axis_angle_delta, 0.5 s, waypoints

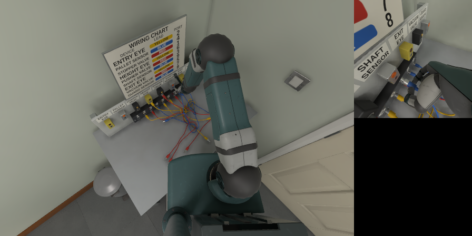R 617 157 141, 11 62 -78, 61 -66 -44, 3, tips 19 34 106, 18 59 108, 6 45 62. Camera 5 172 941, 47 -1 -88, -2 -100 0

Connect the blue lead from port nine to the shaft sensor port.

position: 0.9 1.0 -0.1; rotation: -0.27 0.93 0.25 9.5; gripper: 0.0; thumb: -0.1 0.2 -0.1; index: 0.1 -0.6 -0.3; middle: 0.0 0.0 0.0
